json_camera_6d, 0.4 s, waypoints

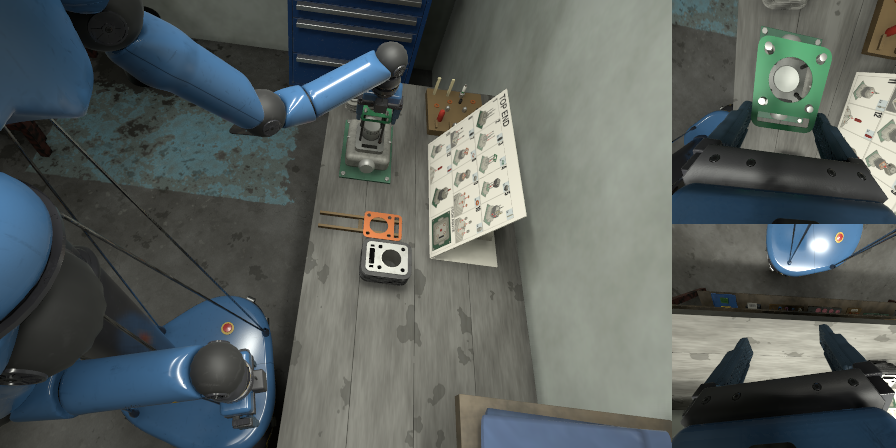R -162 316 793, 2 50 87, -14 -86 50, 94. L 112 -299 1171, -6 33 94, 99 13 2, 86. Base. Camera 1046, 8 -51 -86
{"right": {"position": [-0.162, 0.316, 0.793], "rotation": [-0.989, 0.136, -0.053, -0.144, -0.857, 0.496], "gripper": 0.094}, "left": {"position": [0.112, -0.299, 1.171], "rotation": [0.121, -0.935, 0.333, 0.991, 0.134, 0.015], "gripper": 0.086}, "base": [0.000, 0.000, 0.000]}

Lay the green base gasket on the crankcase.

{"right": {"position": [-0.162, 0.316, 0.793], "rotation": [-0.989, 0.136, -0.053, -0.144, -0.857, 0.495], "gripper": 0.094}, "left": {"position": [0.105, -0.268, 1.224], "rotation": [0.125, -0.935, 0.331, 0.991, 0.136, 0.010], "gripper": 0.083}, "base": [0.000, 0.000, 0.000]}
